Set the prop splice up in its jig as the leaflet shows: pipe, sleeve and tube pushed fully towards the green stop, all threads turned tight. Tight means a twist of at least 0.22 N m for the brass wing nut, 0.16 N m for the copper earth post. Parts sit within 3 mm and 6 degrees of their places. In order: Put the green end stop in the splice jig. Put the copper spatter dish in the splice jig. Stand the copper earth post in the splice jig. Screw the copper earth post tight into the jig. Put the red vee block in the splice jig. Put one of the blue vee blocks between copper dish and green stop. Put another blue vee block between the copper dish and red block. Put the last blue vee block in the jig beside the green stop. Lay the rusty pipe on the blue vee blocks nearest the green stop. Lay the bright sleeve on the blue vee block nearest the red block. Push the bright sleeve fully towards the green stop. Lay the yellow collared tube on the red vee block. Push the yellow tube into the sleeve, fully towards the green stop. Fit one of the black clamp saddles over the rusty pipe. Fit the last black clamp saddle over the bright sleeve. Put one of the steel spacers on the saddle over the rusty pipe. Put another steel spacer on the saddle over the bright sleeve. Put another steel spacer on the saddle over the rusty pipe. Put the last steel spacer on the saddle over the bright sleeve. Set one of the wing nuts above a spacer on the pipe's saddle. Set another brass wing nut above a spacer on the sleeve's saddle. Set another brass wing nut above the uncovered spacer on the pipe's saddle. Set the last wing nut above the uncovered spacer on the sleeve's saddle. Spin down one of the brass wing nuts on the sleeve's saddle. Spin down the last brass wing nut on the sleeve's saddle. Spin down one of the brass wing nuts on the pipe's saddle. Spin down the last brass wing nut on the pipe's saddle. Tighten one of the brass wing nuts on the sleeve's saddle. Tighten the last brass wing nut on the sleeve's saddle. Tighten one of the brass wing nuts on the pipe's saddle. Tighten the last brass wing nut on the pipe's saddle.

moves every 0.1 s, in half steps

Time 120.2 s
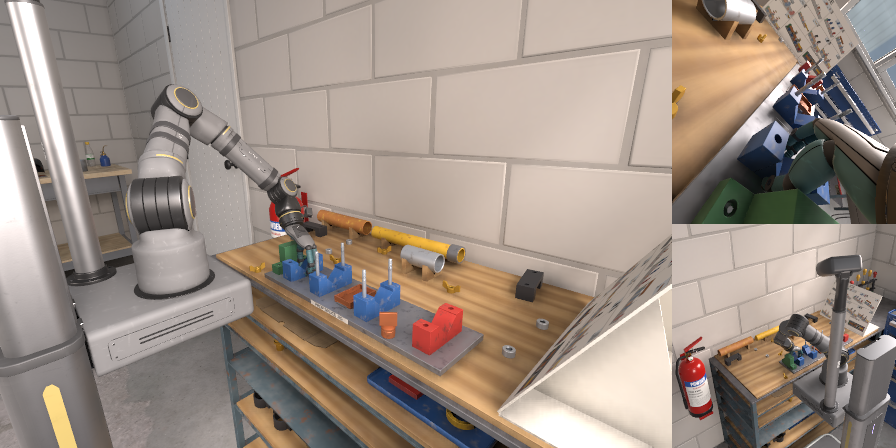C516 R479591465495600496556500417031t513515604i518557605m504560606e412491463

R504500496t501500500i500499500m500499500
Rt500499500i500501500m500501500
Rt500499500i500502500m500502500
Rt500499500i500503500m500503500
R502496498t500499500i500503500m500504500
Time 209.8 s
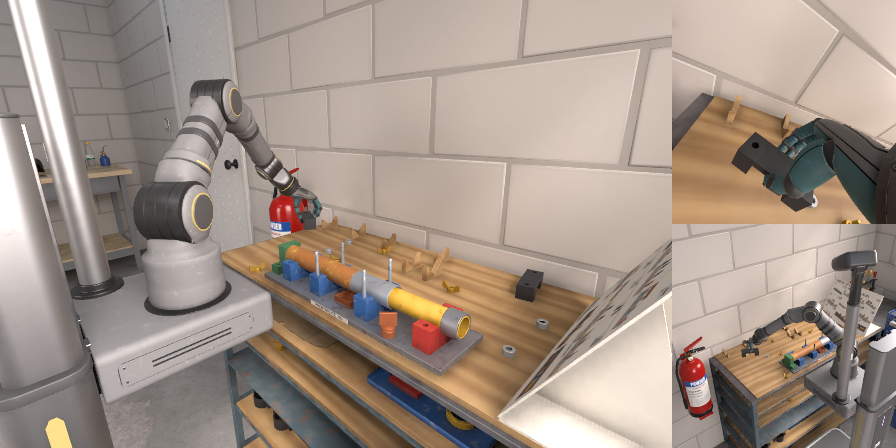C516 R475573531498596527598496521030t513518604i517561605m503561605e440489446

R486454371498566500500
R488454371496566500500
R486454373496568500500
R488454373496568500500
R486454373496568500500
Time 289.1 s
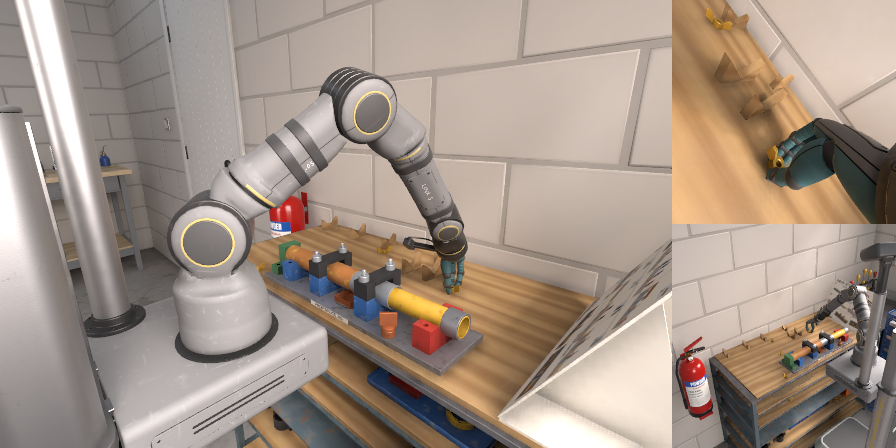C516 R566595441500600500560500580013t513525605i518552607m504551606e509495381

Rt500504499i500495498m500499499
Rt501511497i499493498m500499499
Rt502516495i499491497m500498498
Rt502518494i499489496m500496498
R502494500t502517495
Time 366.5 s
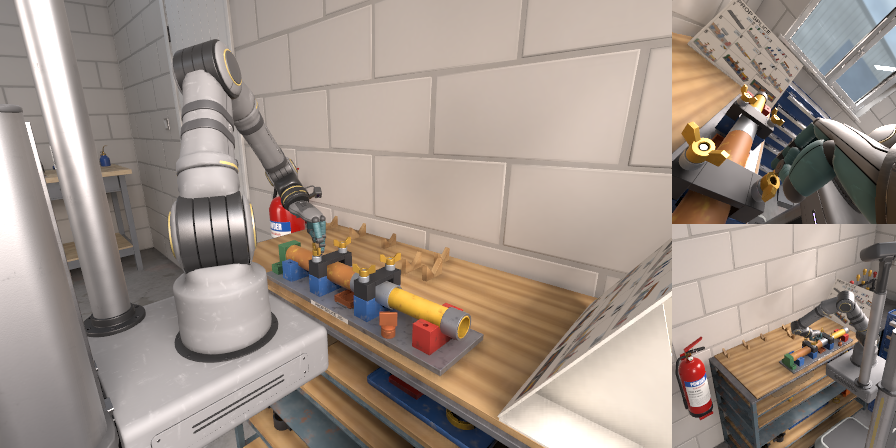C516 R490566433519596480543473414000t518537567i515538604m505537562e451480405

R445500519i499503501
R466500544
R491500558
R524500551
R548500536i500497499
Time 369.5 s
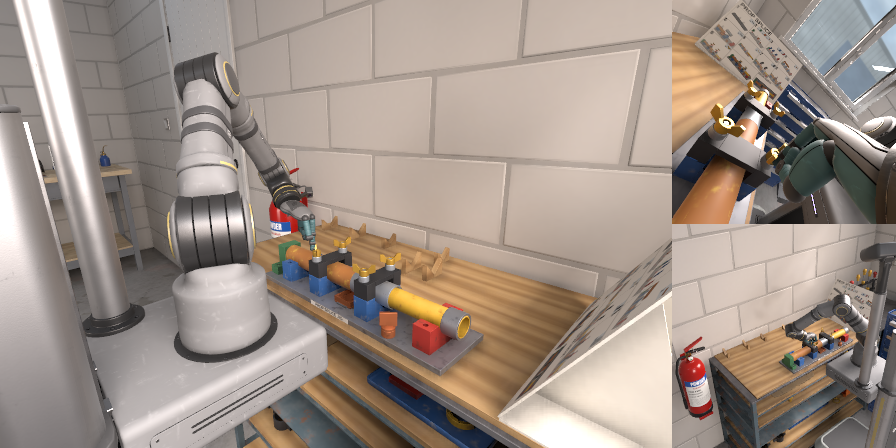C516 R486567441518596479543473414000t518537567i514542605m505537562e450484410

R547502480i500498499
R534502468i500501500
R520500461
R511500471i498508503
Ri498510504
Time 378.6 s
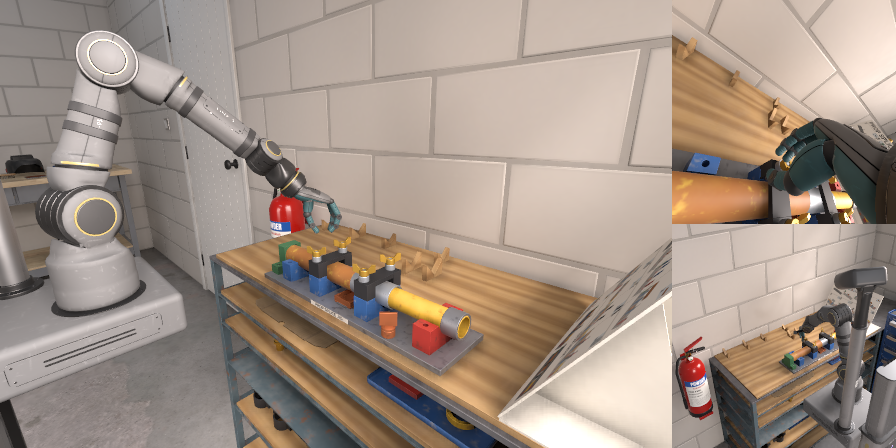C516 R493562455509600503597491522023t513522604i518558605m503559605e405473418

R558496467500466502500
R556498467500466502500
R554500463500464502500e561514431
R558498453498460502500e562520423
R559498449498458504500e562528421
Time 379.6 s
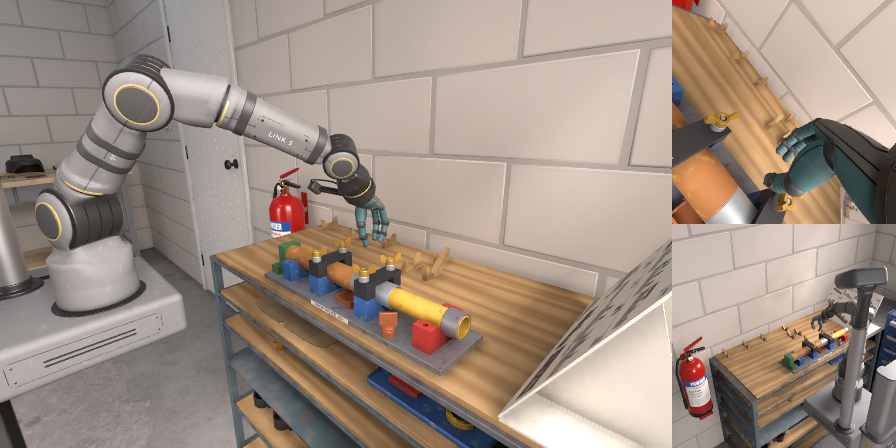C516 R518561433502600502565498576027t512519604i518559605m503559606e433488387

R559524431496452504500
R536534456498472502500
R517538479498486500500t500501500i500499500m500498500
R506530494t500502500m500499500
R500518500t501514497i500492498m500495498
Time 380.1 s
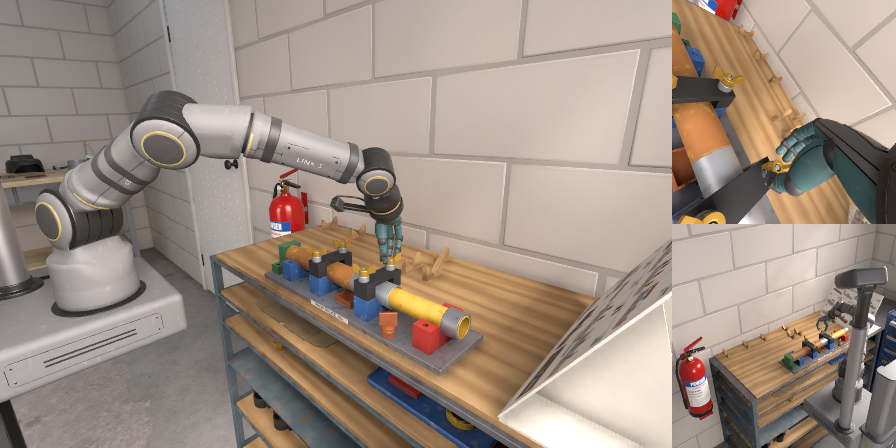C516 R526567424500600500547500588025t513520604i518558605m503558606e443501383

Rt500503500i500497500m500497500
Rt501510498i500494499m500495499
Rt502521492i499488496m500492498
Rt504528487i499482493m501490496
R502500504500522500500t500496502i500505502m500502501
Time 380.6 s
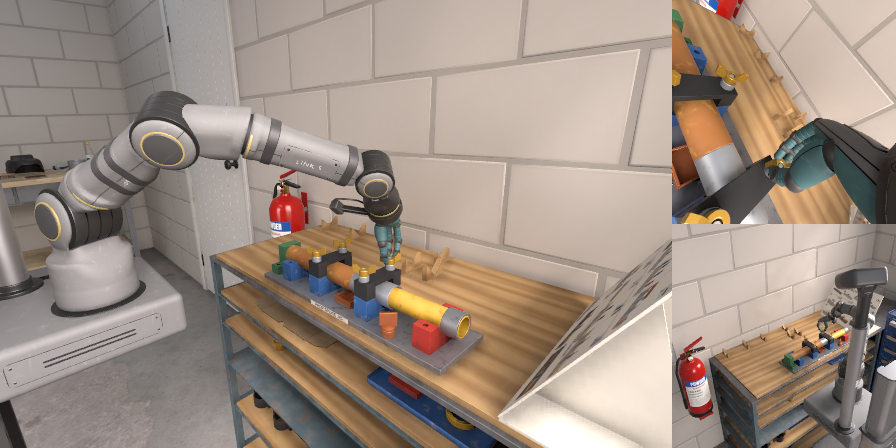C516 R526568423500600500547500588009t513529603i517549603m503553604e443501382

R504498504500552500500t500493502i501508503m500503501
R504500506498578500500t500493502i501509503m500503501
R504502504500592500500t500495501i500504501
R502500502500596500500t501498500i500500499m500501500
R502500502500598500500t503500500i500498499
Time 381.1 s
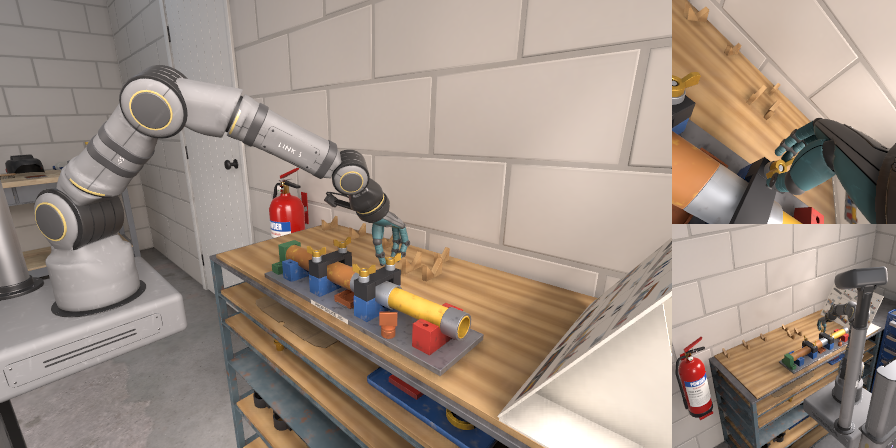C516 R527569424499600500583501556024t509520605i518557606m504557606e437490391

R504500500500598500500t505501500
R504500500500598500500t507502500m499498500
R504500498498598498500
R504498498498598498500t509503500m499497500
R504498496498598498500t511504500m499496500
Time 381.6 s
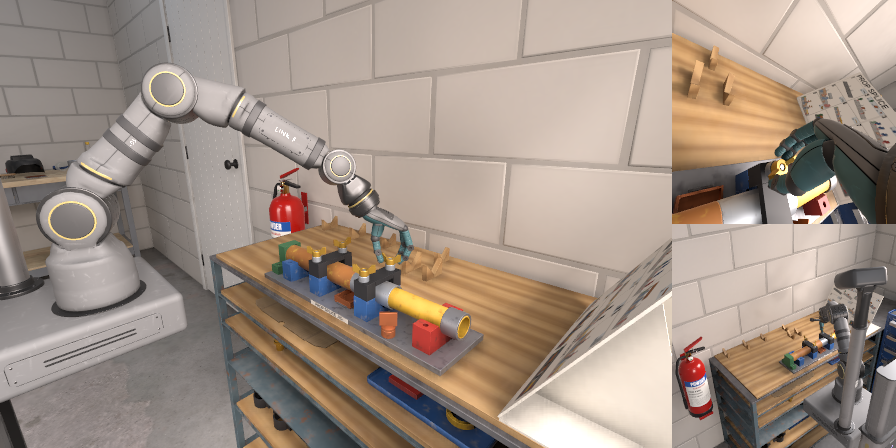C516 R527569425499600501600501492024t506520604i518555605m505559606e432486416

R504498496498598498500t512504499m498495499
R504496496496578498500t514505499m498494499
R502496498496550498500t515506499m498493498
Rt512507500i500498500m498496499
Rt510512498i499494499m498495498
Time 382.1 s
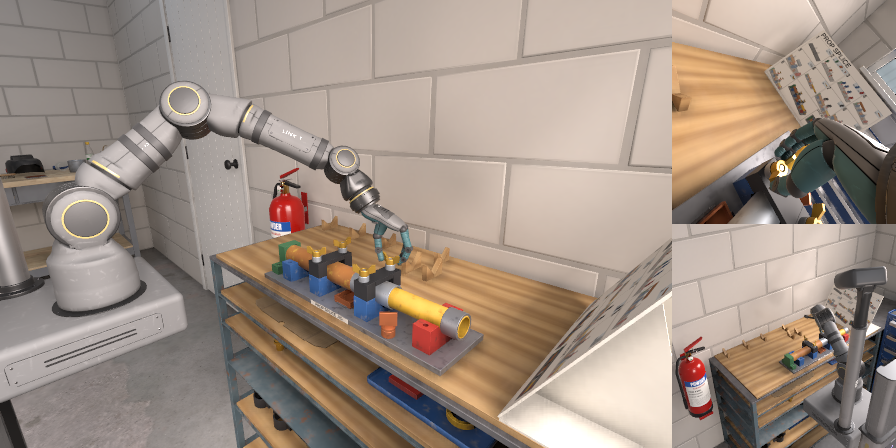C516 R528568425501600500585499448024t504520604i518554605m506558606e431493430

R498498498t510518496i499491497m498493497
Rt510519496i499492497m498492497
R498498496500504502500t510516496
Rt510510499i500502501m498494498
Rt510501501i501508502m498498499
Rt510497501i501511502m498500499
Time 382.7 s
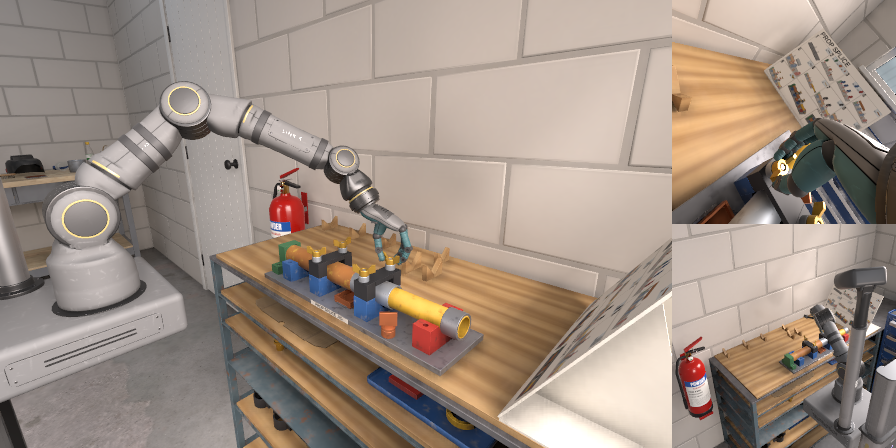C516 R528569425501600500585499447019t503523603i517550604m506560606e431493431

Rt511496501
Rt512497501
R498498496500498502500t514498501m497499499
R498496496500486502500t516498501
R498490496500472500500t518499501
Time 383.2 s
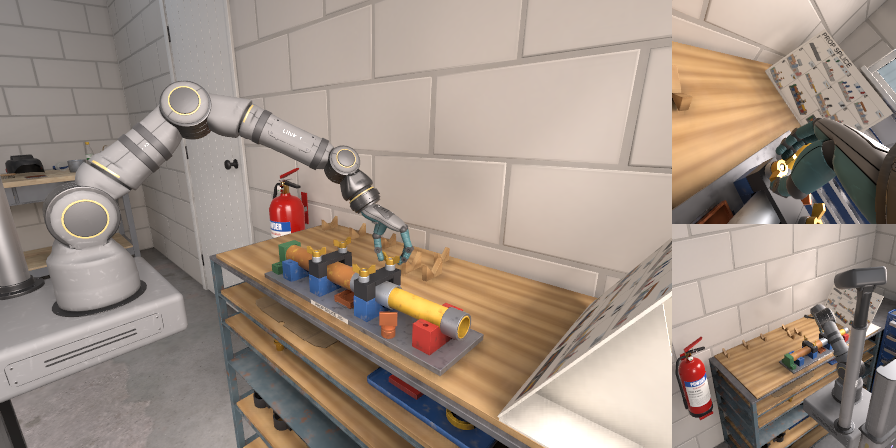C516 R528569425500600500586500448027t504520603i518559605m506560605e431492430

R498472496498468500500t519499501m497499499
R496452494500466500500t519500500m496499499
R486438489500460500500t517501500m497498499
R477440481500452500500t513503499m497498499
R469460475500442500500t496510498i500496499m501497499
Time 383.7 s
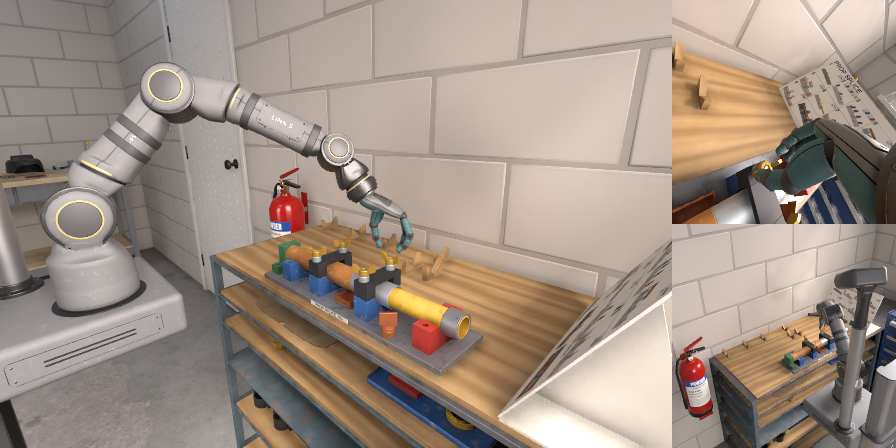C516 R526561423500600500597500475029t524518604i518559605m502559605e428484420

R467478470500436502500t491509499i499495499
R465490470500434502500t490499500i500501500m502501500
R463494470500434500500t494497501m501500501
R463498470500434500500
R463502470502432500500
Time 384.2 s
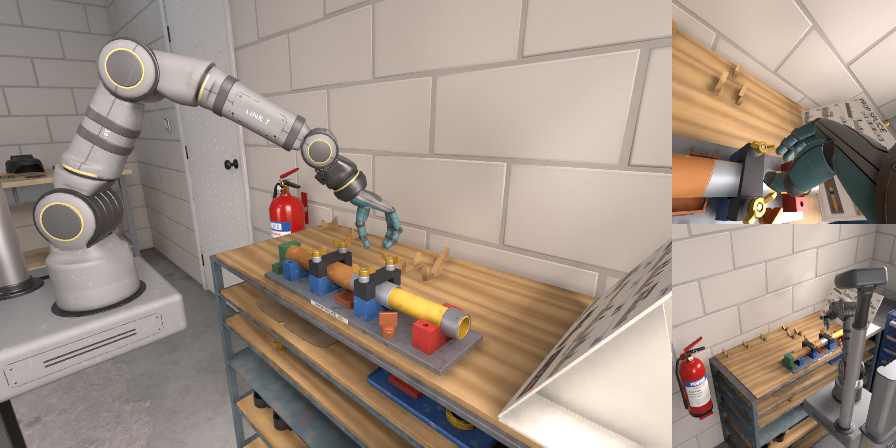C516 R519558417500600499598500521026t513520604i518558605m503559605e423478403

R465510470502432500500
R467520472502436500500
R473536479502446500500
R481546485502460500500
R490548492
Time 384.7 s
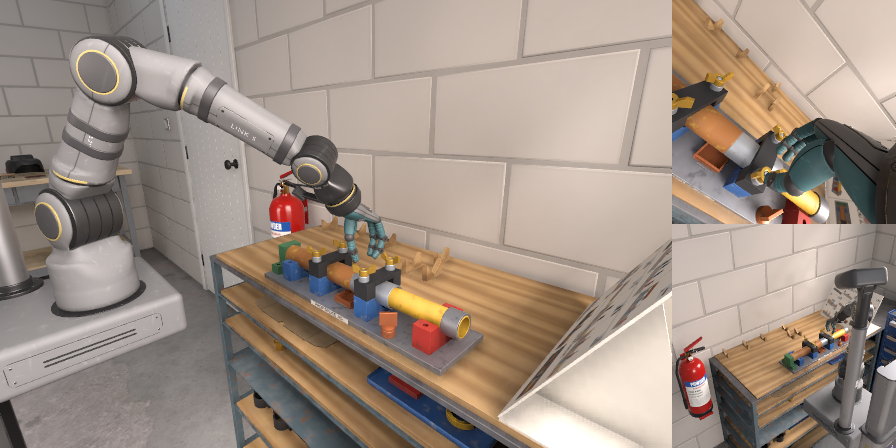C516 R513563411501600499581500559026t513520604i518559605m504559605e424480389

R496540496t500504500i500497500m500496500
R498526500500498502500t501507499m500498500
Rt500501500i500501500m500499500
Rt500502500i500499500m500499500
R502500500500508500500t501515496i499491498m500494498
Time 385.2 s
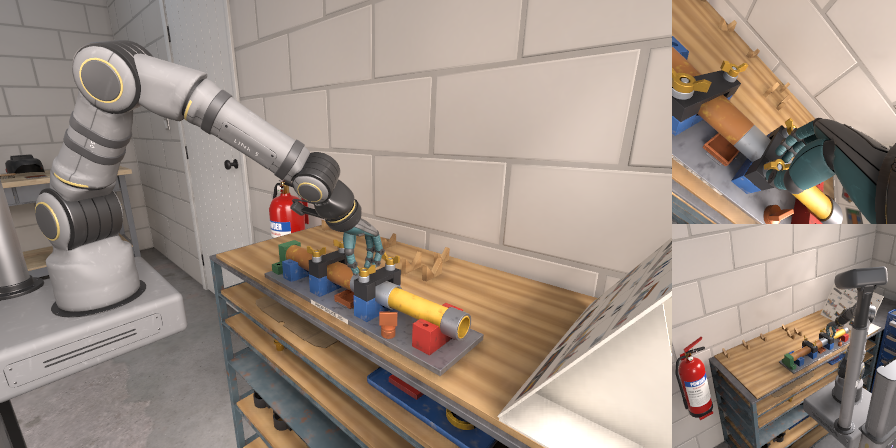C516 R512568411500600500578500562021t513523604i518558605m504557605e426482387

R502500500500532500500t499500500i500498500m500498500
R502500502500558500500t500497500
R504500504500576500500t500496501m500501501
R504500502500582500500t501497501i500501501
R504500500500582500500
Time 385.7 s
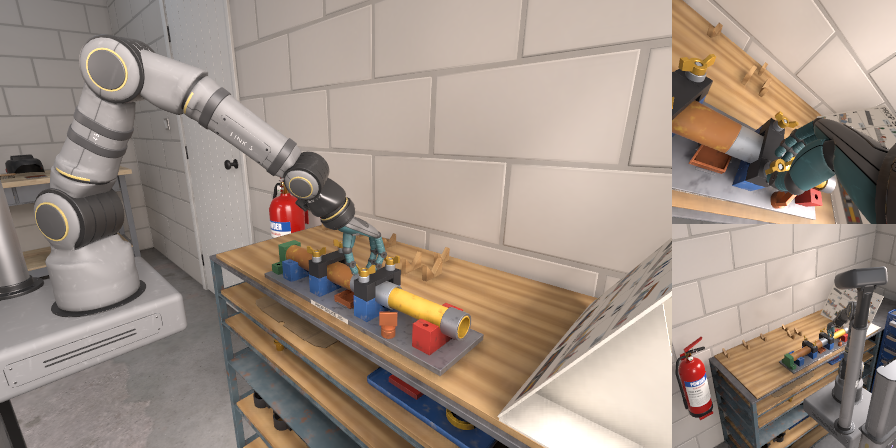C516 R512568411499600500595501530021t511522605i518555605m504556606e423478397

R504500500498582500500t503500500
R504500498498584500500t503501500
R504500498498586500500t504502500
R504498496498586498500t505503500m499498499e492534626
R504498496498586498500t507503500
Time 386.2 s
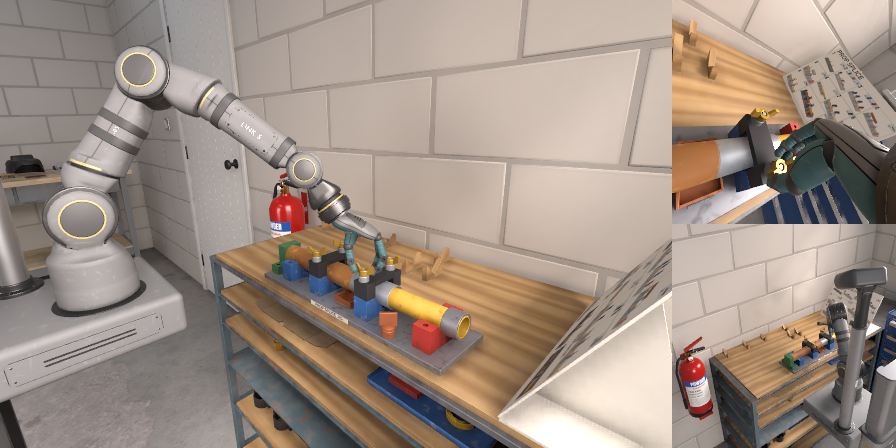C516 R513568412499600501596501472023t508521605i518555606m505557606e421480421

R504498494498588498500t508504500m498497499
R502498494498588500500t509505500m498496499
R502498494498588500500t510505500
R500498494498582500500t512506499m498495499
R498498496498558500500t514507499m498494498
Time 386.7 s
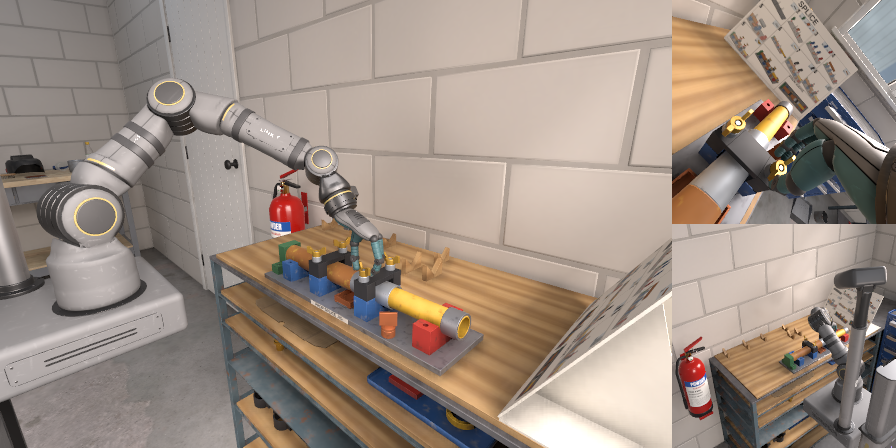C516 R514568411500600501564500423024t505520605i518555606m505558606e423492439

R498500496498534500500t516508499
Rt517509498m498493497
Rt519510498m497492497
Rt520511498
Rt521511498i500501500
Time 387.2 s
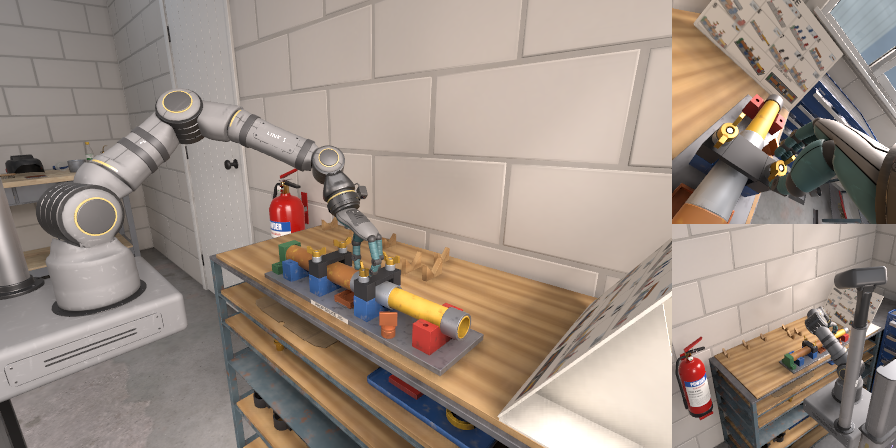C516 R514568411501600500554499416024t505520604i518555606m505558606e424495441

Rt523508498i500504500m497496497
Rt524508497m496496497
Rt525508497
Rt525508496m496496497
Rt525508496
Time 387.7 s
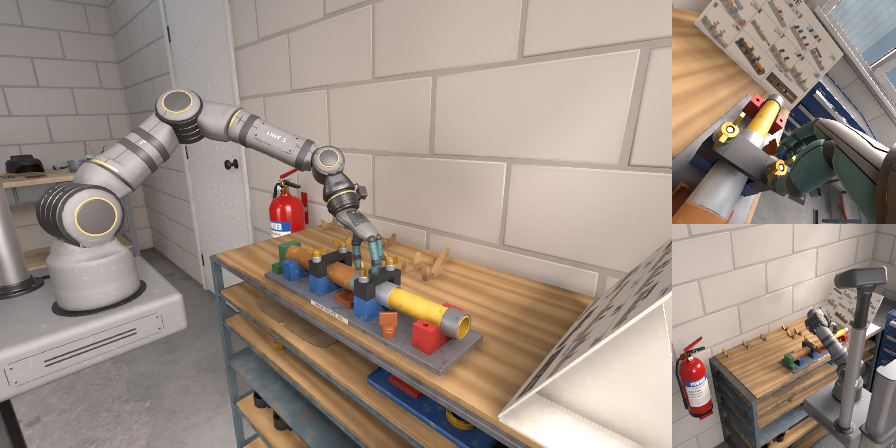C516 R514568411501600500554499416026t508520604i518559606m504558605e424495441

Rt525508496
R498496498500494502500
R498496498500478502500t525509496
R500480500500466500500t525509497
R506456502500466500500t525509497
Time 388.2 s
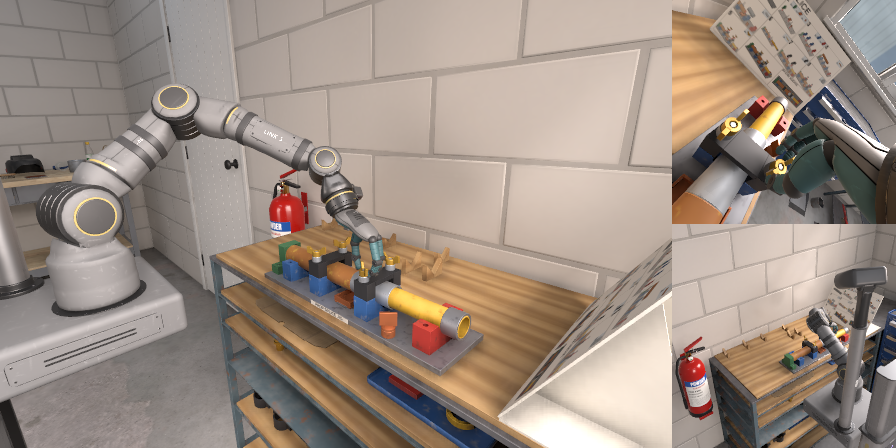C516 R514568411500600500563500423026t512520604i518559606m503558604e423492439

R519444515500460500500m497497499
R539446532500448498500
R546466542500436500500t500504499m501499500
R554484549500430500500t484495503m502503502
R552488551500428500500t480493504
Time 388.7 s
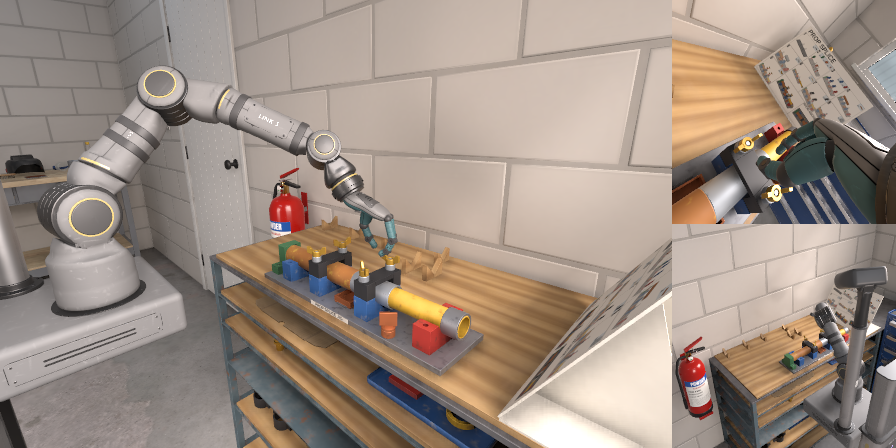C516 R520560417500600500588500452020t528526602i518559606m501557604e423486430

R546490550500426500500t485494502m502502501
R534492550502424500500
R524492549502424500500
R508492548502424500500
R496494548502424498500t499500500
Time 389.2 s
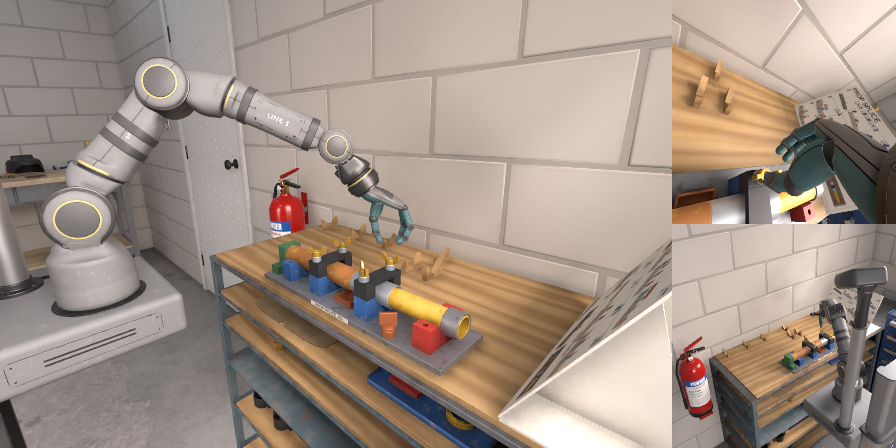C516 R527559426499600499600501498026t514520605i518559606m503559605e428484418

R480496547502424500500
R466496546502424500500
R454498548502424500500
R446500547502424500500
R440500547502424500500
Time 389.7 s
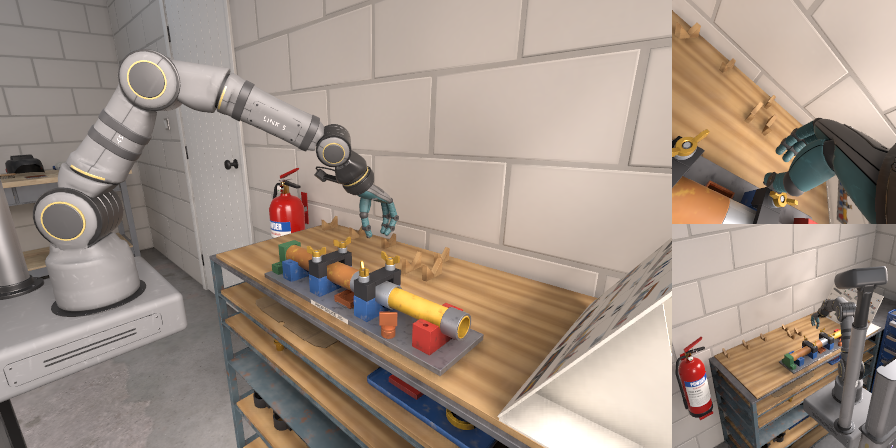C516 R522558435500600499587500549027t513520605i518559606m503559605e429482406

R438500547502424502500
R438500547502424502500
R440502547502424502500
R440504547502424502500
R442508545500424502500
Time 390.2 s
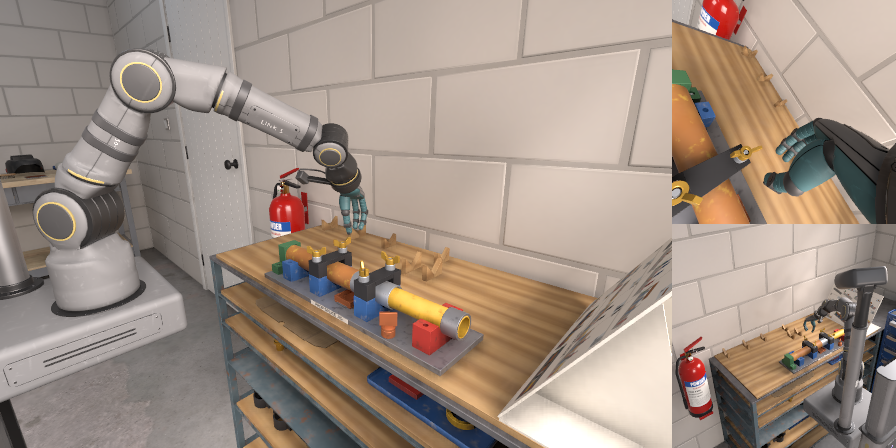C516 R508558446501600499544500590027t513520605i518559606m503559605e429482400

R452522536500438502500
R471542523500460502500
R486554509502480502500
R496552504t500501500i500498500m500499500
R500538500
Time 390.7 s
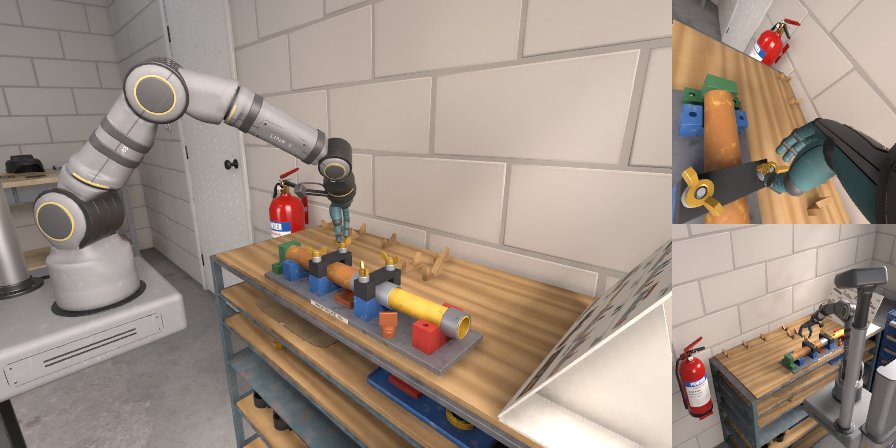C516 R502565450500600500517500599026t513520605i518559606m503559605e434486399

R500522500500500500500t501513497i500491498m500496499
Rt500503500i500497500m500497500
Rt501510498i500493498m500496499
Rt502518493i499488495m500493497
Rt499497500i500502500m500500501
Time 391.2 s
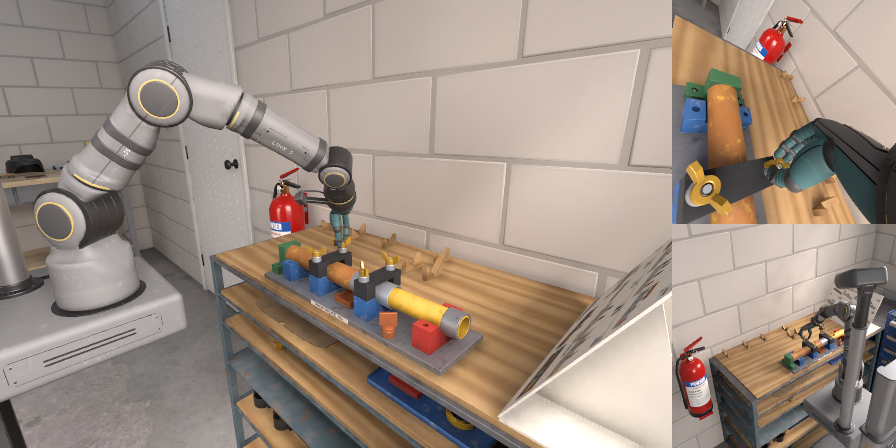C516 R502568450500600500516500599011t513528603i518550604m503554604e435487399

R502498502500518500500t499495502i500506502m500502501
R502498504500548500500t499494502i500507502
R502500504500576500500i500503501
R502500502500590500500t500499500
R502500502498596500500t500501500i500499500
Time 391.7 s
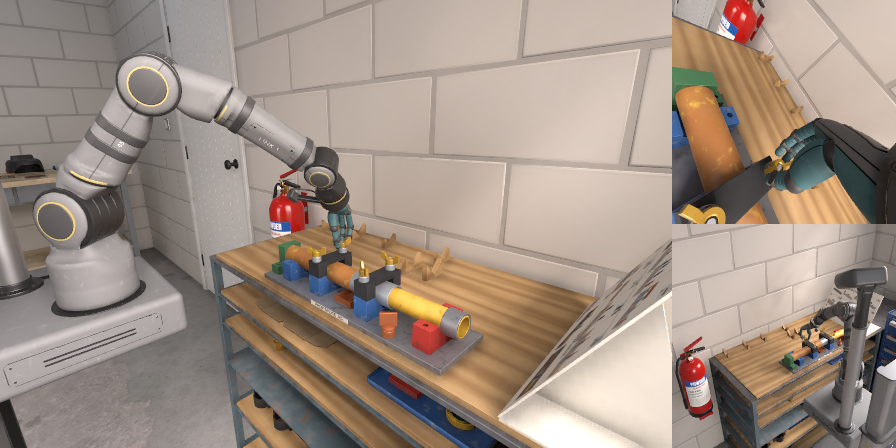C516 R502568451499600500549500587022t511522605i518556606m503556606e429482402

R502500500498596500500m500499500
R504500500498596498500t503503500m500497500
R504502500500596498500t504503499m500497499
R504502500500596498500t505503499m499496499e443500609
R504500500500596500500m499495499
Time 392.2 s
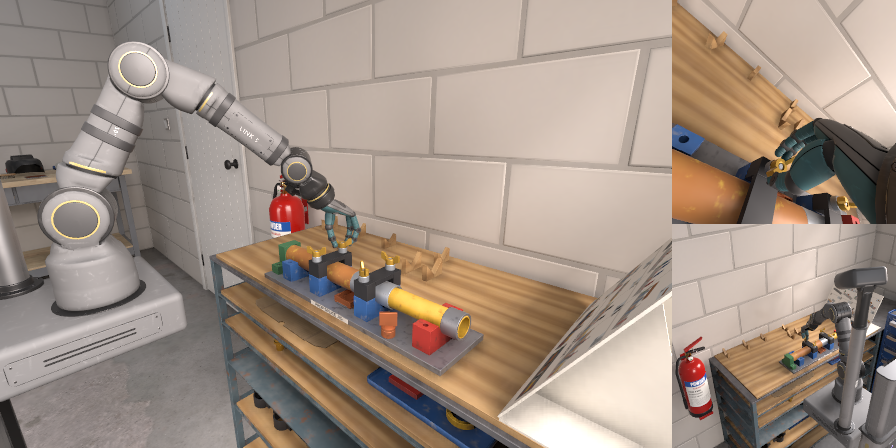C516 R502569451499600500593501538022t509522604i518555605m505558606e418478418

R506500498500598500500t507503499
R506498496498598498500t508504500m499494499e450546626
R506498496496598498500
R504498496496598498500t506507499i500497499m499496499
R502498496496580498500t506513497i500493498m499495498
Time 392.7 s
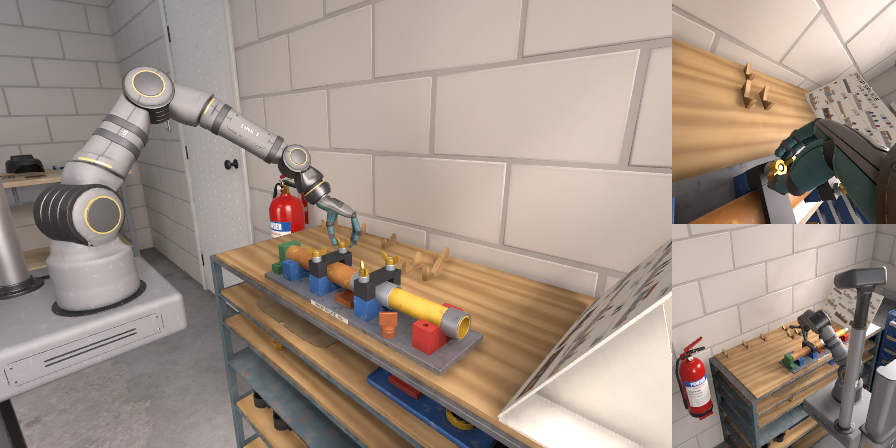C516 R503568452499600501598501478023t507520604i518555605m505558606e409486441

R500498496498552498500t507515497i500493498m498494498
Rt509512498i500496499m498494498
Rt510510499i500499500
Rt511509499i500501500
Rt511508499m497494498
Rt511507500i500502501m498494498
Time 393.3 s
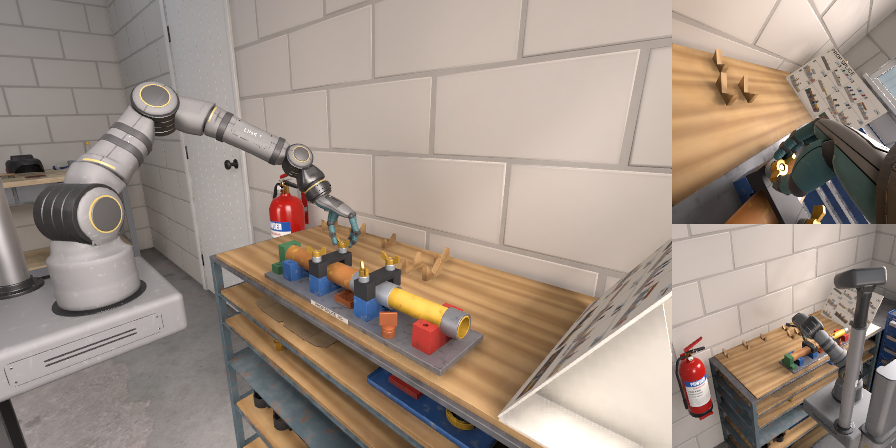C516 R504568452501600500588499452019t502523603i518549604m506559606e408491447

Rt511504500i500504501m499496498
Rt511500501i500507501m499498499
Rt510497501i500508501m498500499
Rt511497501
Rt512498501
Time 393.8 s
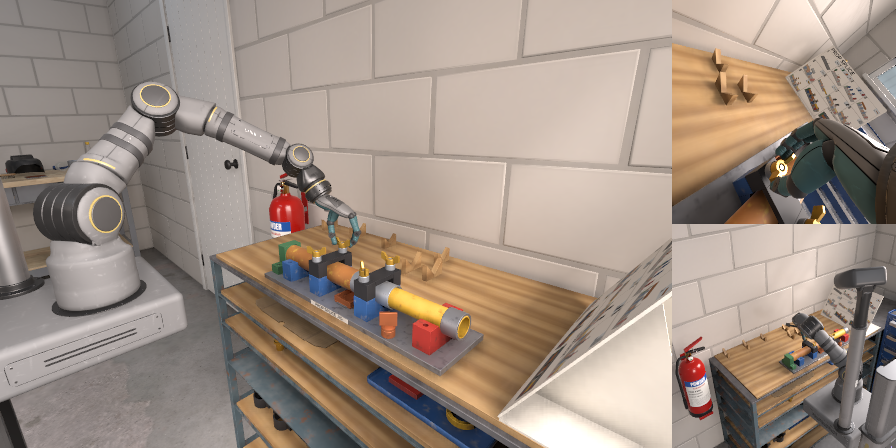C516 R504568452501600500588499452026t504520604i518557605m507560606e408491447

R500498494498500502500t513499501m497499499
R500498494498484502500t515499501i500501500
R500492494500470502500t516500501m496499499
R500468494500466502500t518500500m496499499
R502442498500470502500t518501500
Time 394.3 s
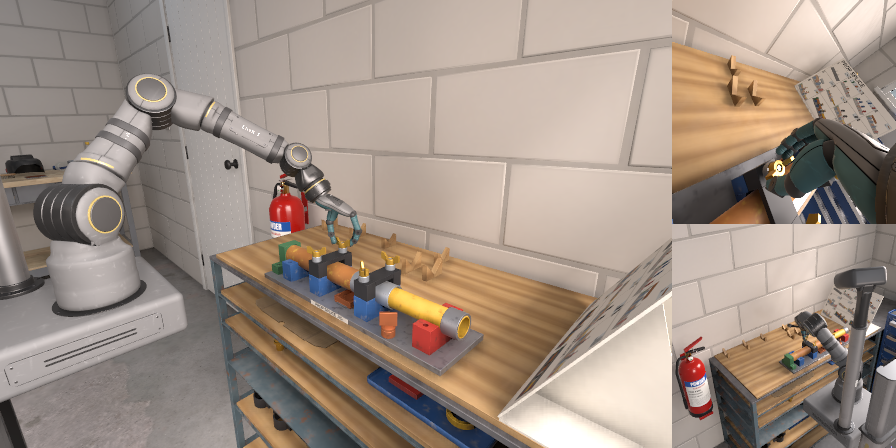C516 R504567451500600500594500466031t510516605i518559605m505561606e408487443

R510426508500466500500m496498499
R511434519500458500500t514506499m497495498
R498466504498446502500t497508499i500496499m500498499
R475494481500436502500t492513497i500491498m502497499
R454510460500430502500t490499500i500501500m502501501
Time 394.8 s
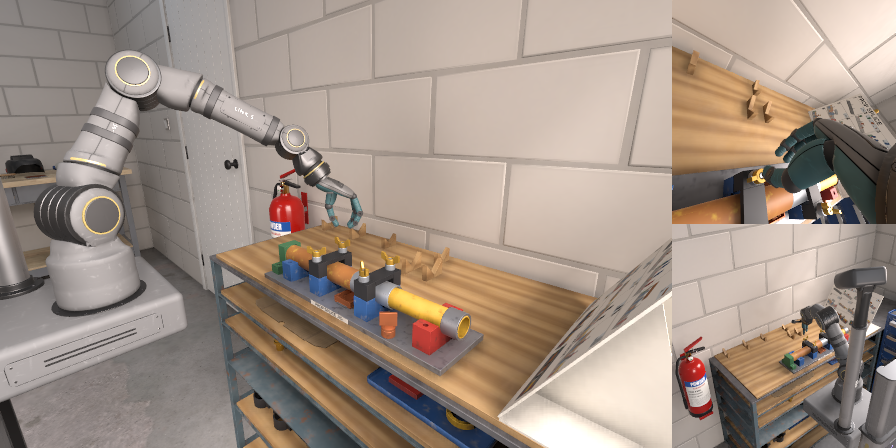C516 R502558451499600500600501501016t517526603i518554604m503557604e408479431

R442514449502428500500
R439514445502428500500
R439516445500430500500
R446522451500438500500
R458532462500448500500
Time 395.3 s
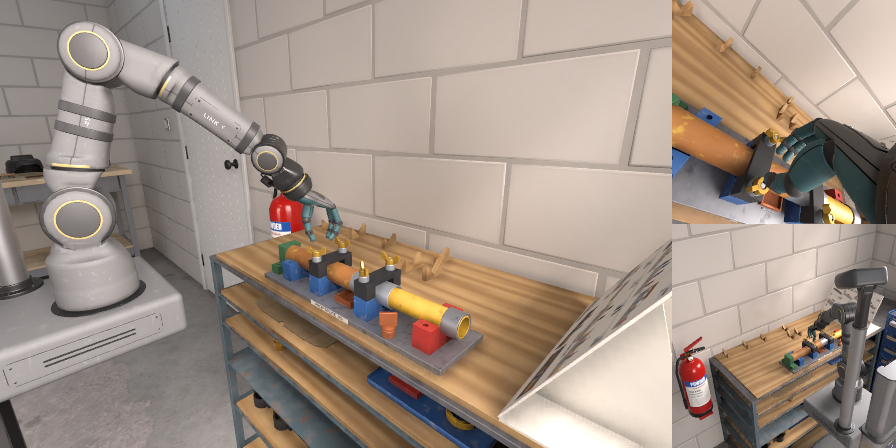C516 R490562440500600499588500547026t513520604i518559605m503559605e406471409

R475540477502466500500
R489540487t499502500i500498500m500497500
R496530496500494500500t500503500m500499500
Rt501516496i500490497m500495498
R500506500t500503500i500497500m500498500
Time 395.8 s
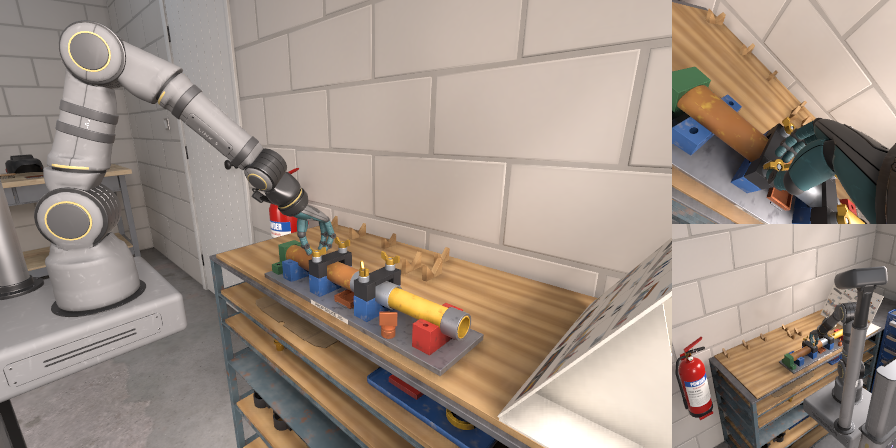C516 R488568438500600500582500557015t513526603i518553604m503556604e409472406

Rt501510498i500493499m500495499
Rt502521492i499487496m500492498
R502500500500504500500t502517494i499490497m500494498
R502500500500520500500t501510497i500496499m500495499
R504500500500540500500t501507498i500499499m501497499
